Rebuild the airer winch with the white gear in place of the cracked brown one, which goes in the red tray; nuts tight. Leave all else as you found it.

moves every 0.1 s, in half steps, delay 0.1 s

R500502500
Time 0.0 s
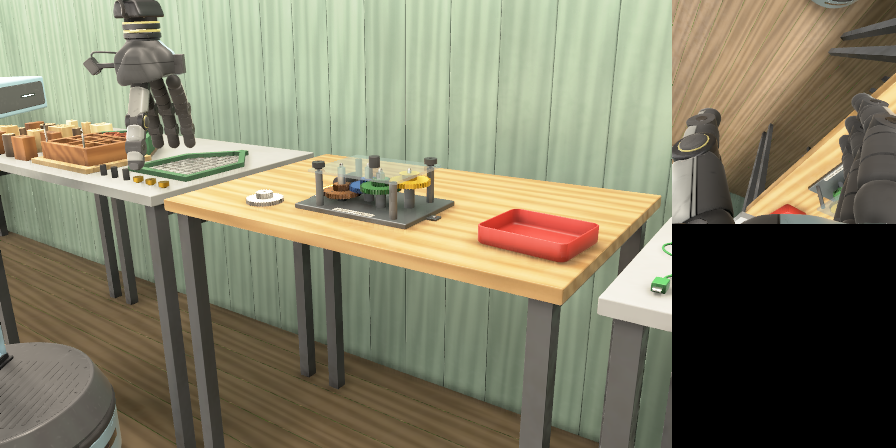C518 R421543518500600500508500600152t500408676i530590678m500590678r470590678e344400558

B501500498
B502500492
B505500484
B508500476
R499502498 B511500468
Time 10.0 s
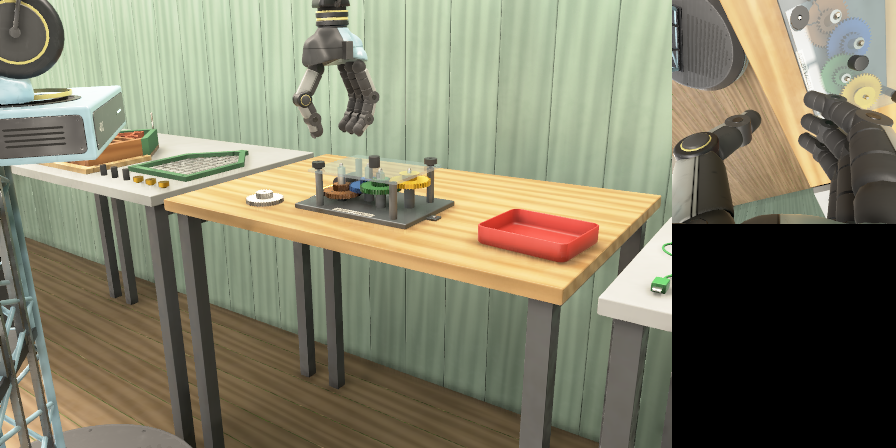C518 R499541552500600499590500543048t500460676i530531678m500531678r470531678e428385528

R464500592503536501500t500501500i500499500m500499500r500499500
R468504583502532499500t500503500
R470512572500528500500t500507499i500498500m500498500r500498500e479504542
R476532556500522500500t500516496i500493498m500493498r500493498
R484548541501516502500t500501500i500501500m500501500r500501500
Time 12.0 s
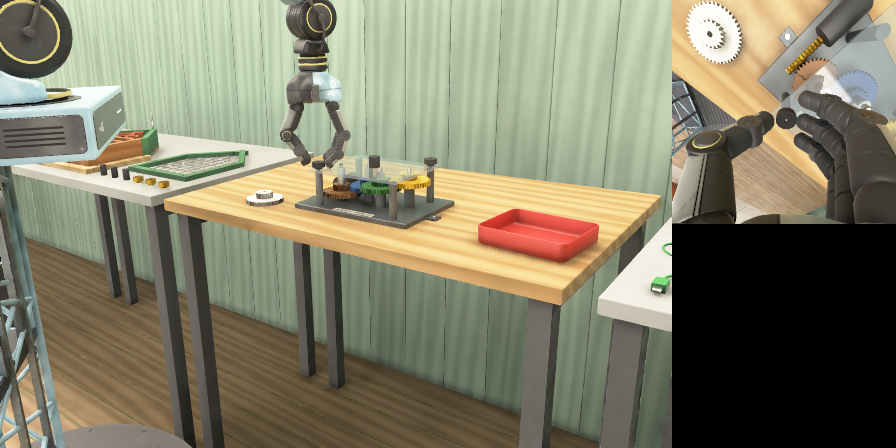C518 R489562579500600500600500509031t500473675i530527678m500527678r470527678e435396552

Rt500496501m500502500
Rm500501500r500501500
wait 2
R500496500500500493500t500501500i500499500m500499500r500499500
R500492500500500486500
R504494500501500487500
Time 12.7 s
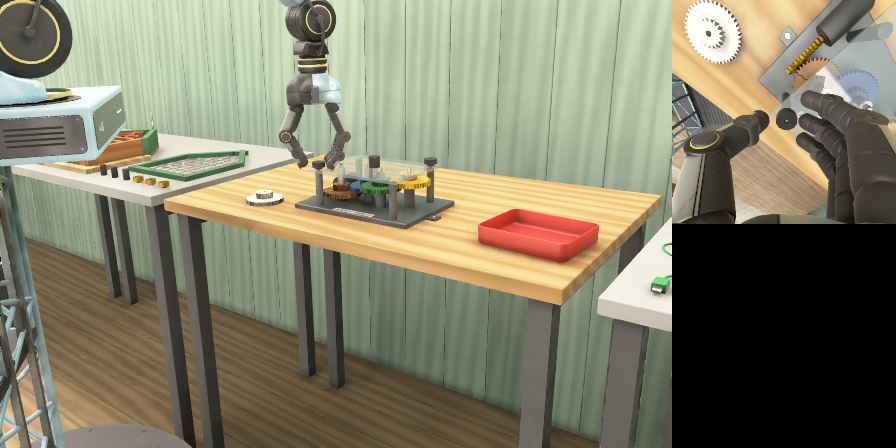C518 R489562579503600500600497509036t500470676i530528678m500529678r470528678e432395552

R513500499
R524504489
R523502480
R526500478
R530502481
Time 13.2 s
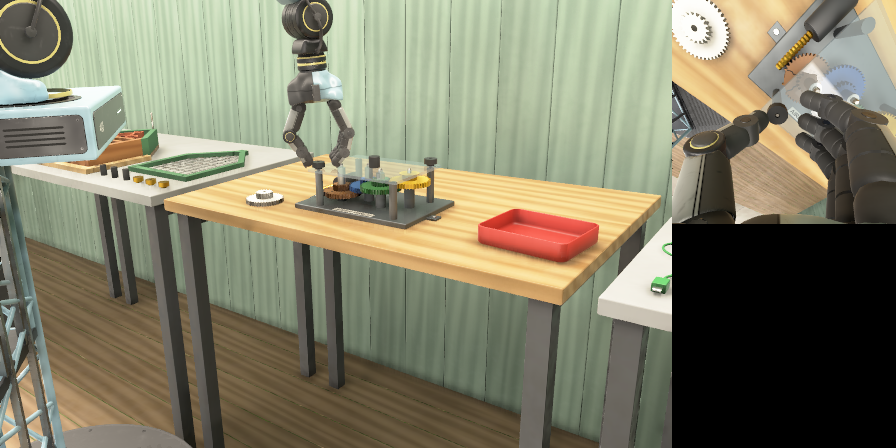C518 R492561577507600501599493509036t500468676i530527678m500528678r470527678e433395551

R532504491
R533504500t500505499
R532504513t500506499
R530504524t500507499
R520506535t500507499
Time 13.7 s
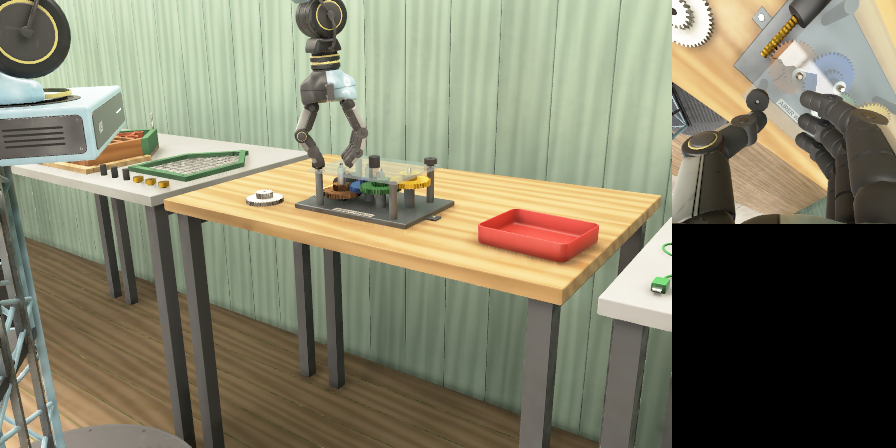C518 R500561575506600500599494510036t500469676i530527678m500528678r470527678e438397550

R509506540
R497504535
R490502528t500498500
R482502524t500497501
R476502518t500496501
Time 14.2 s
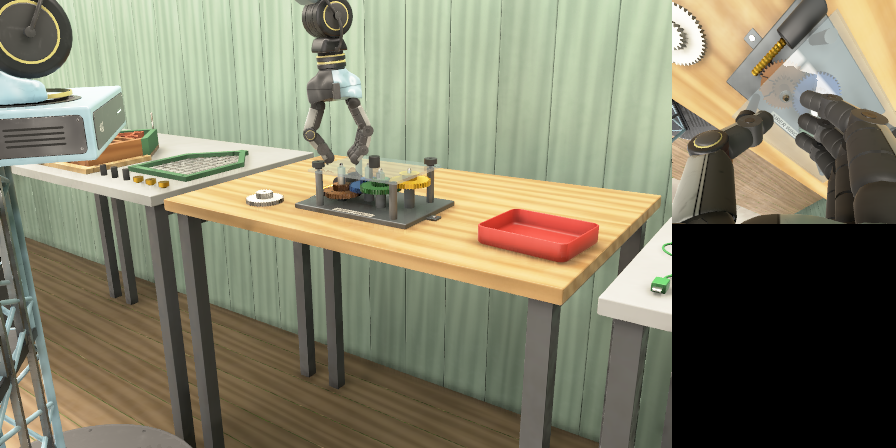C518 R501561583507600501599493509030t500475675i530527678m500528678r470527678e436399555

R470502510t500495501
R468502499t500493502
R468502487t500492502
R472504478t500491502
R481506470t500491502
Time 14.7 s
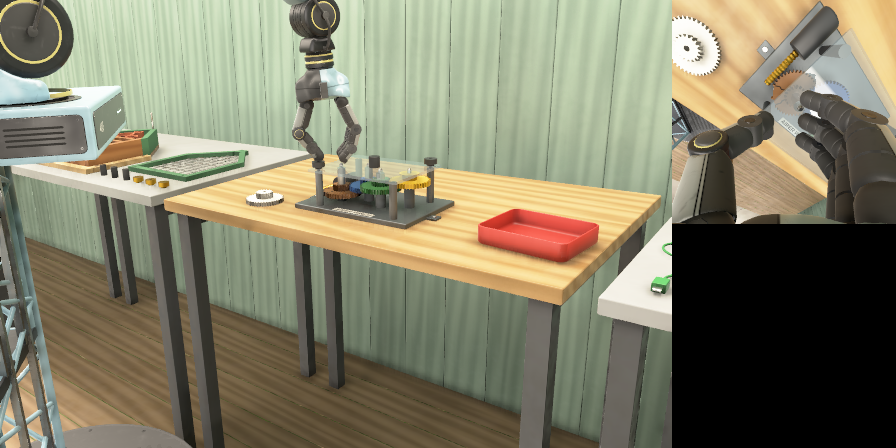C518 R494561584507600501599493509031t500474675i530527678m500528678r470527678e432396554

R490506466t500492502
R501506464
R510506467
R519504474t500501500
R524502482t500503500
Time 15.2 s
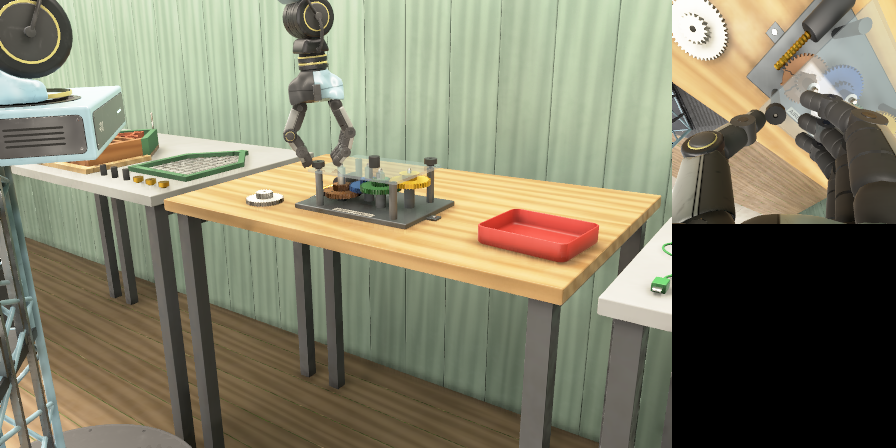C518 R493561577507600501599493509040t500464677i530527678m500528678r470527678e434395551

R530502490t500504499
R532502498t500506499
R531502511t500508498
R530502524t500511498
R524502534t500512497
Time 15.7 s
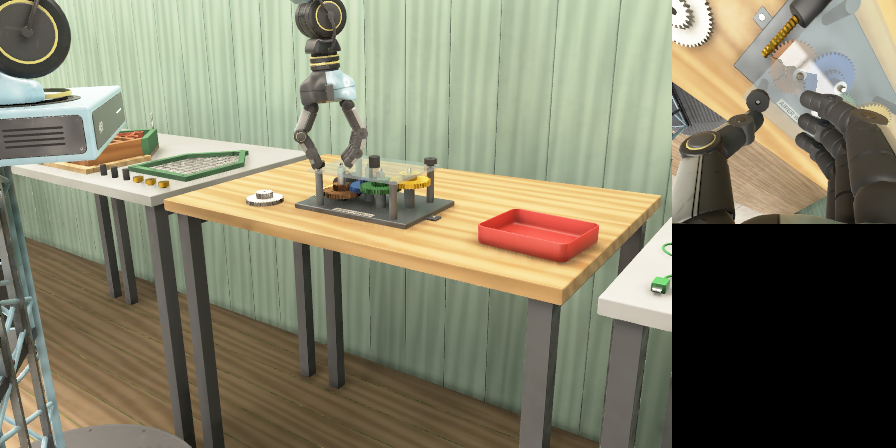C518 R499561574506600500599494510043t500462677i530527678m500528678r470527678e438397550

R513504542t500511498
R495502541t500506499
R487502532t500502500
R482502524t500497501
R478502517t500495501
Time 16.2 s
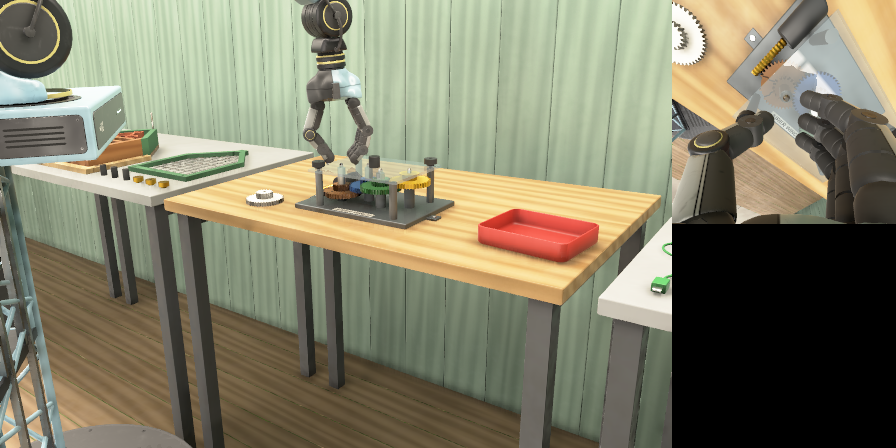C518 R500561583507600501599493509029t500476675i530527678m500528678r470527678e436399555

R471502507t500493501
R468502499t500492502
R468502487t500491502
R472504478t500490502
R481504470t500490502
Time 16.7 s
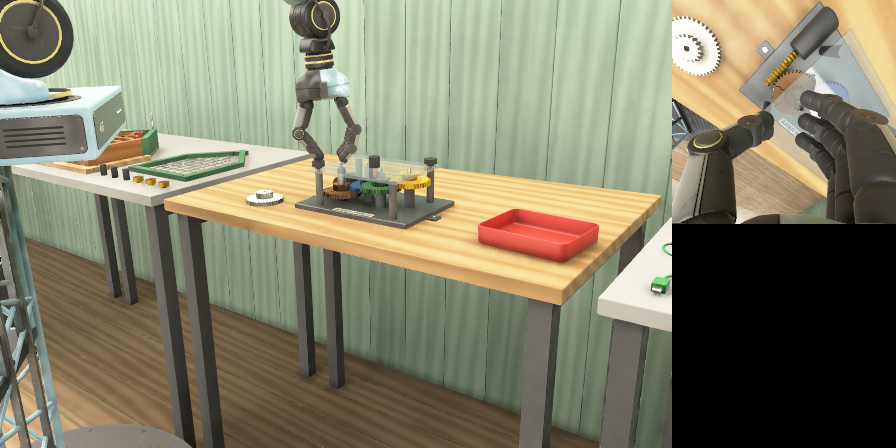C518 R494561585507600501599493509031t500474675i530527678m500528678r470527678e433396554

R488504467t500492502
R497504476
hold
R501504497t500501500
Rt500502500
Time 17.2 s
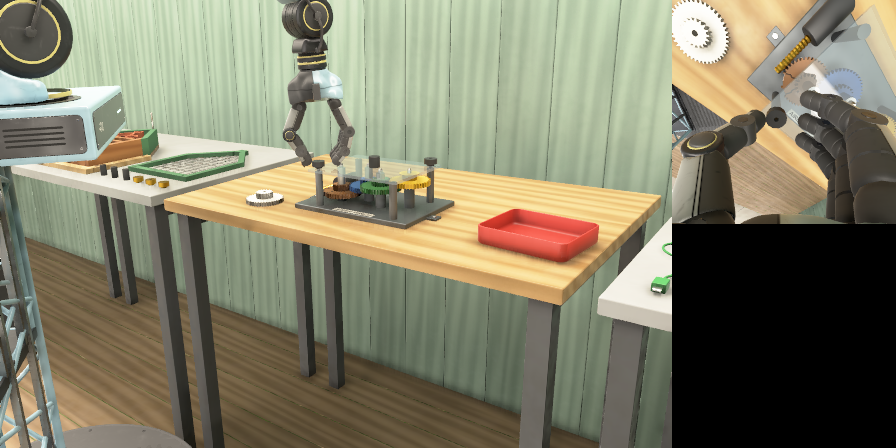C518 R492561580507600501599493509040t500465677i530527678m500528678r470527678e433395552

Rt500503500
Rt500504499
Rt500505499
R502504499t500505499
Rt500506499
Rt500506499
Rt500507499
Rt500507498
R506502494t500507498
R511502484t500507498
R518502476t500508498
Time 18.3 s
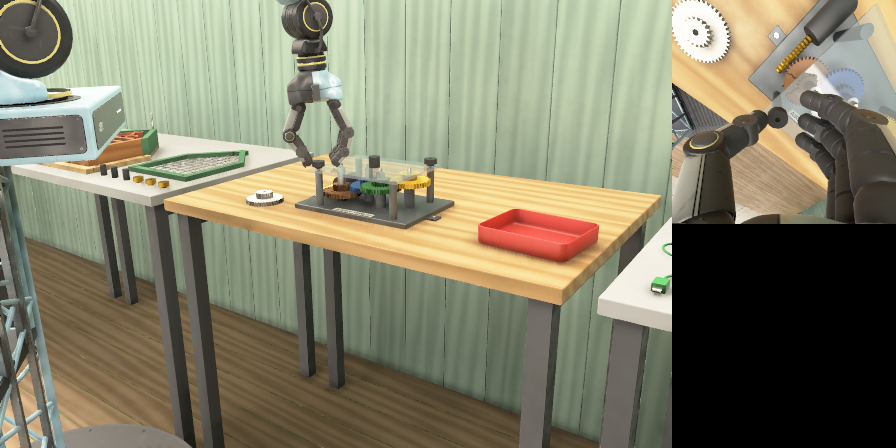C518 R491561579507600501599493509037t500468676i530527678m500528678r470527678e433395552

R527502475
R532502487t500509498
R534502497
R534502509t500510498
R532502520
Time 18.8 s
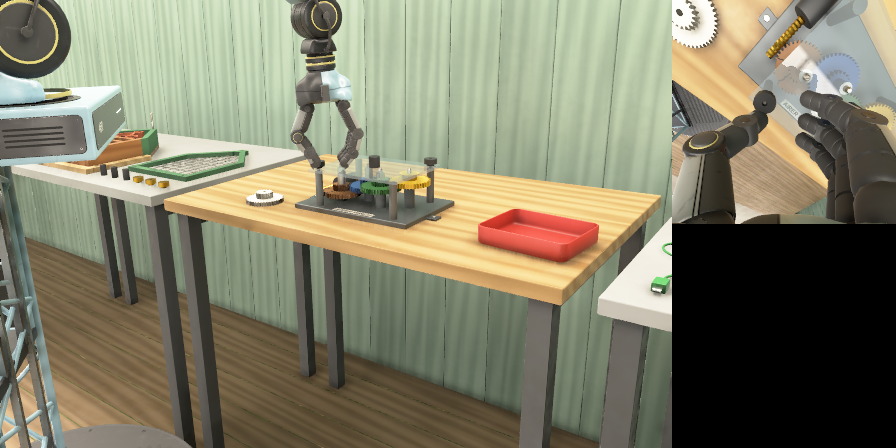C518 R497561574506600500599494510036t500469676i530527678m500528678r470527678e437396549

R524502530t500507498
R512504530
R504502528t500497501
R495502529t500494502
R487502528t500493502
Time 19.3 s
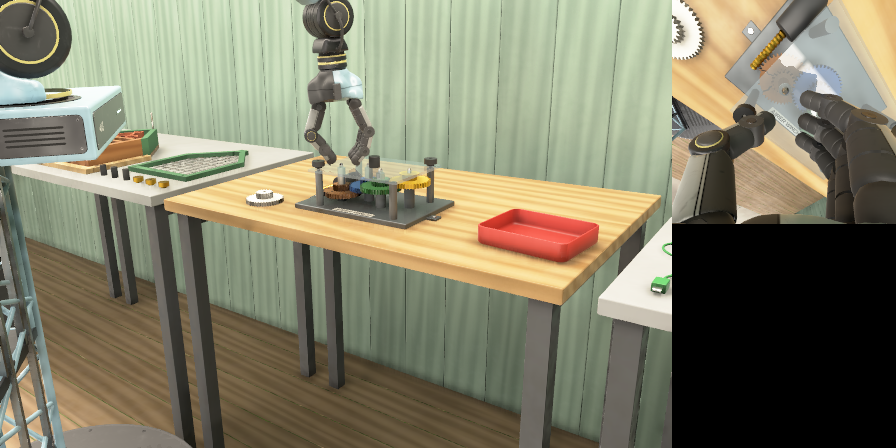C518 R502561581507600501599493509028t500476675i530527678m500528678r470527678e437399553

R478502521
R473502510t500494501
R469502503t500493501
R467502493t500492502
R468504480t500491502
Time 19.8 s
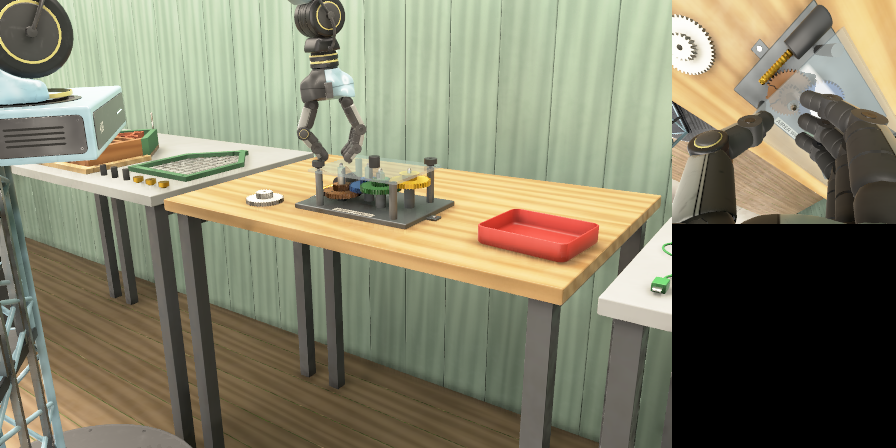C518 R496561585507600501599493509030t500475675i530527678m500528678r470527678e434397555

R474504471t500491502
R484504465t500491502
R496506464
R504504466
R514504470t500501500
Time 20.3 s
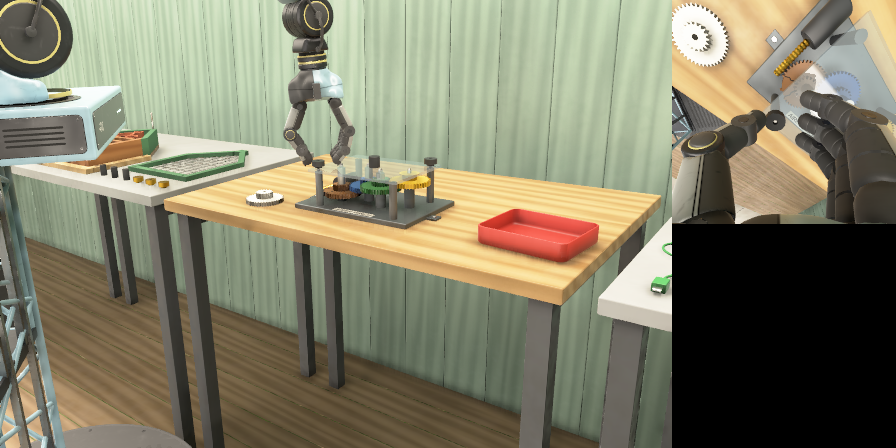C518 R492561579507600501599493509040t500464677i530527678m500528678r470527678e433395551

R523502476t500503500
R527502487t500504499
R531502497t500505499
R530502507t500507498
R530502517t500509498
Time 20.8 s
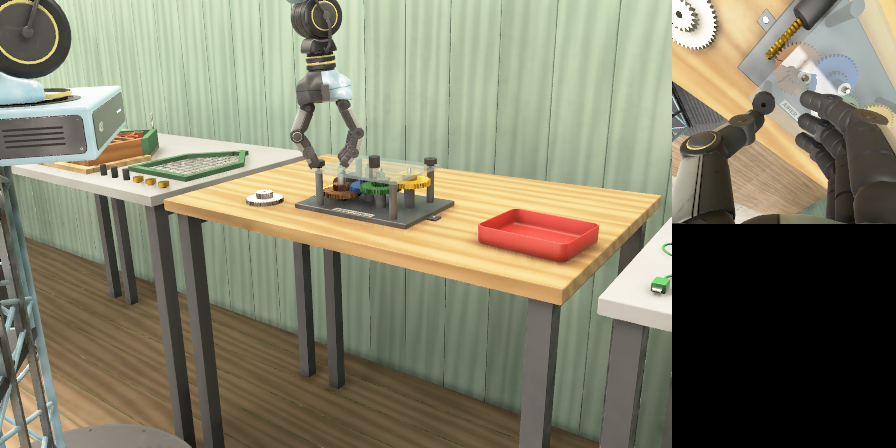C518 R497561574506600500599494510042t500463677i530527678m500528678r470527678e437396549

R526502529t500511498
R519502540t500511498
R504502543t500506499
R491502537
R486502526t500499500
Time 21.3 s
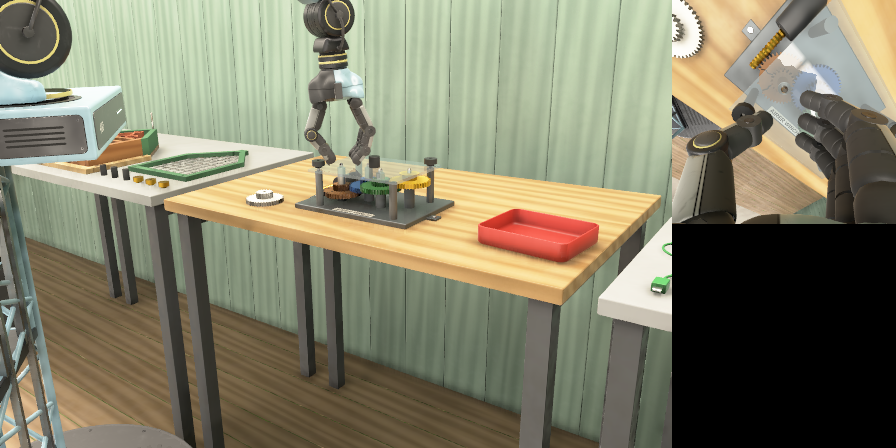C518 R502561581507600500599493510030t500475675i530527678m500528678r470527678e437398553

R480502520
R474502512t500496501
R469502503t500495501
R470502493t500494502
R469504482t500492502
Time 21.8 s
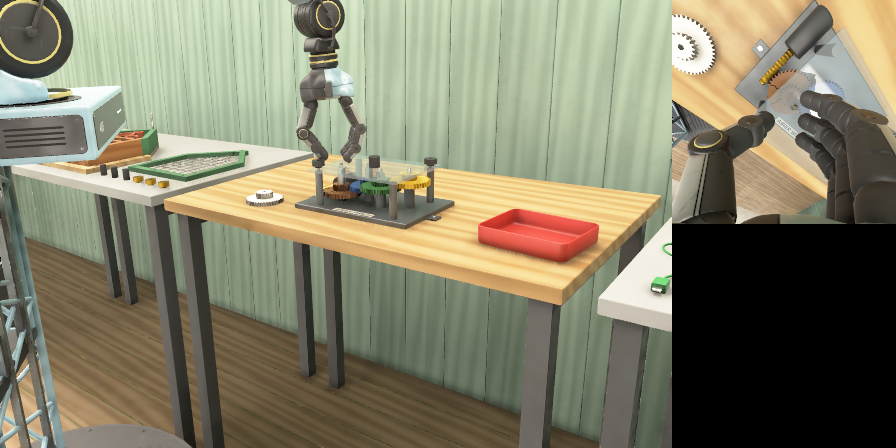C518 R496561585507600501599493509028t500477674i530527678m500528678r470527678e434397555

R475504473t500491503
R483504466t500490503
R494506468t500491503
R499508479
hold
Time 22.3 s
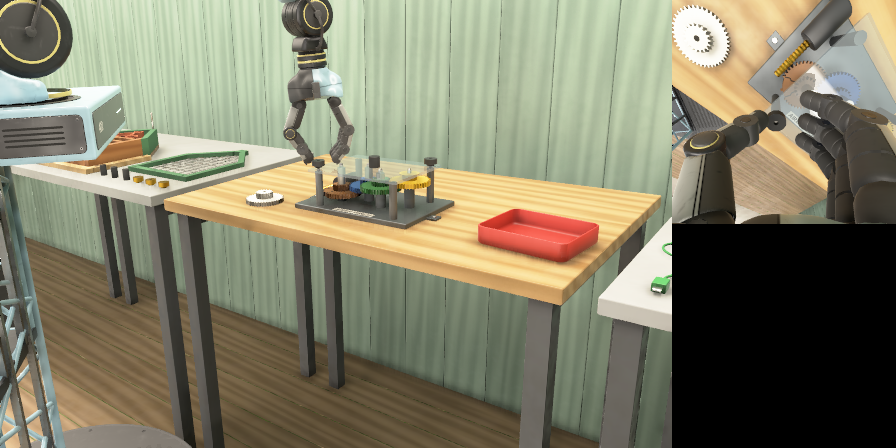C518 R492561580507600501599493509038t500466677i530527678m500528678r470527678e433395552

Rt500500499
Rt500502499
R503502493t500503499
R508502483t500504499
R515502476t500505499
R524502478
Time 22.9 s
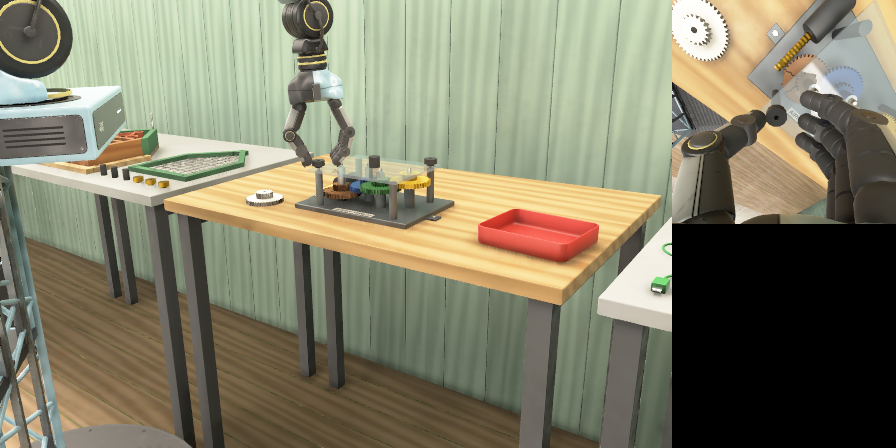C518 R492561577507600501599493509039t500466677i530527678m500528678r470527678e434395550

R529502486t500506499
R533502496t500507499
R533502507t500508498
R532502520t500509498
R524502530t500509498
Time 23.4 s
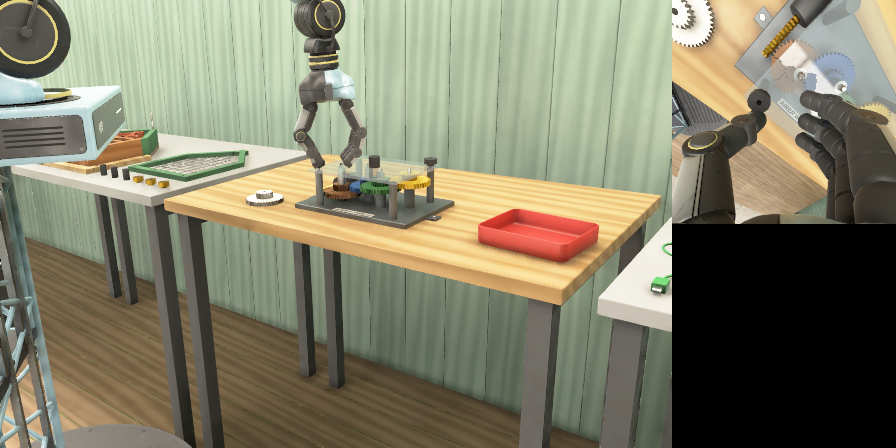C518 R499561574506600500599494510037t500468676i530527678m500528678r470527678e438397549

R512504537t500506499
R503502534
R493502530t500499500
R486502526t500496501
R478502521t500495501
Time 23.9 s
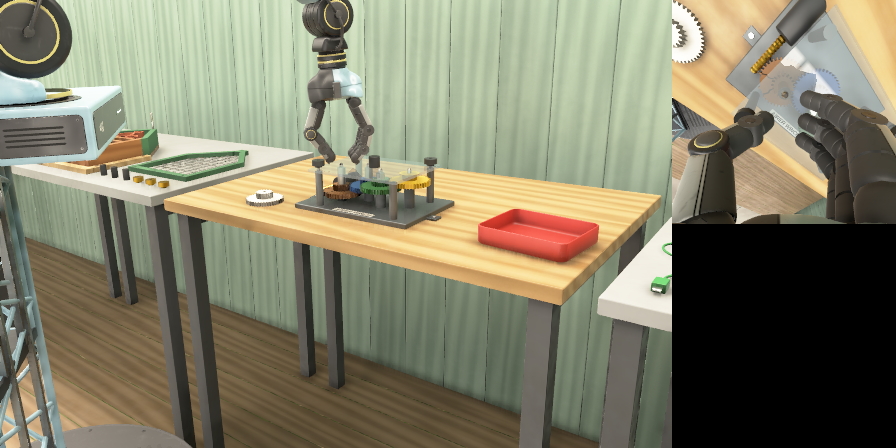C518 R501561582507600501599493509029t500476674i530527678m500528678r470527678e437398554

R472502516t500494502
R464502514t500492502
R459502503t500491502
R461504487t500492502
R468502473t500498500
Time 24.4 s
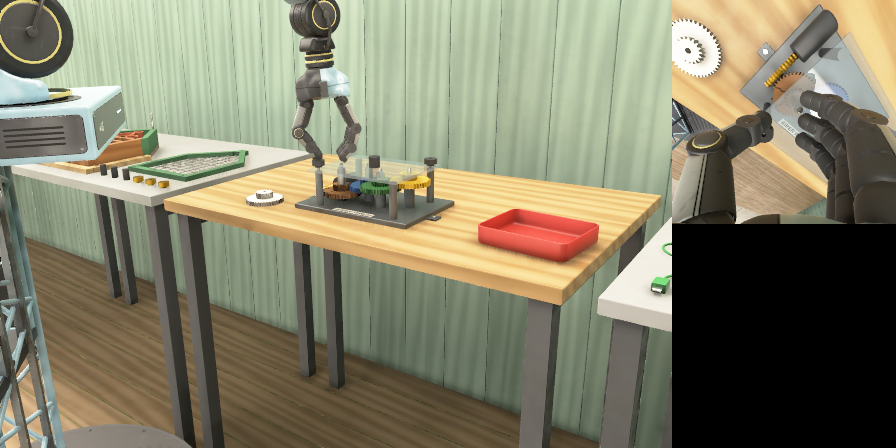C518 R493561586507600501599493509035t500470676i530527678m500528678r470527678e432396555

R476502463t500501500
R483502466
hold
hold
Rt500501500
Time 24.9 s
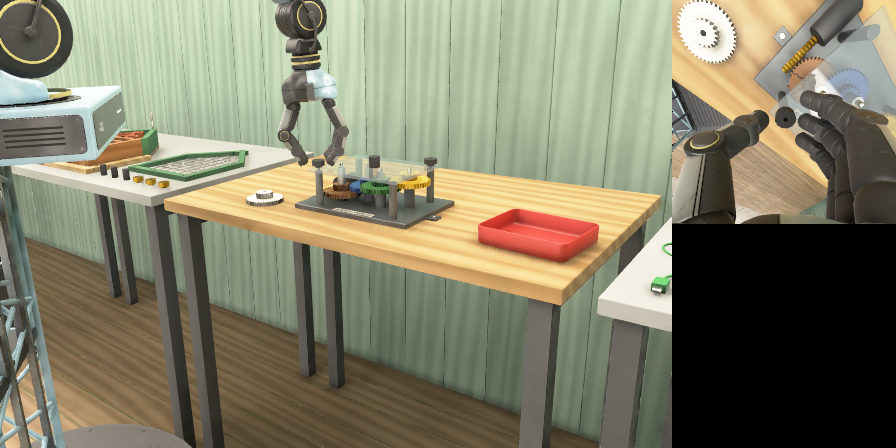C518 R489561579507600501599493509035t500469676i530527678m500528678r470527678e431394552

hold
hold
R502506499499500503500t500504500i500496500m500496500r500496500
R504510500500500507500t500507500i500493500m500493500r500494500
R504510500499500510500t500506500i500495500m500490500
R503506501499500510500t500506500i500495500m500499500r500494500
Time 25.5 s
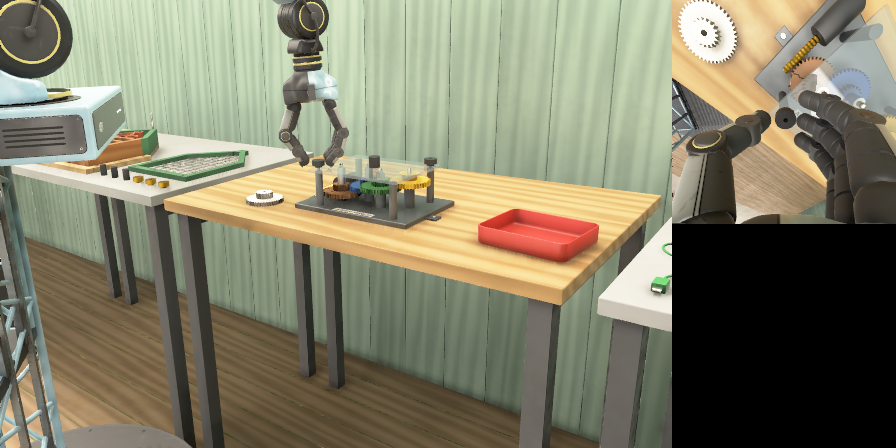C518 R489562579504600501600496509027t500474676i530523678m500524678r470524678e434395551

R500504500499498506500t500501500i500495500m500501500r500494500
Rt500505498i500498499m500497499r500498499
R500502500500496500500t500509496i500497498m500493498r500498498
R500502500500494500500t500512495i500496498m500490497r500497498
R502502499500488500500
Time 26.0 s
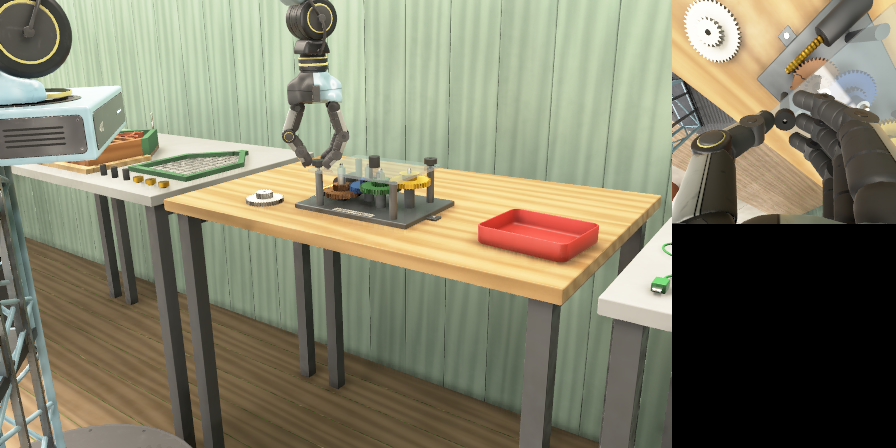C518 R489562579500600500599500511024t500477675i530518677m500524678r470518677e435396551

R502502499501478502500t500511496m500490497r500497499
R502500499501446502500
R502500499500414500500
R502500499500394500500
R502502499500390500500e519496459
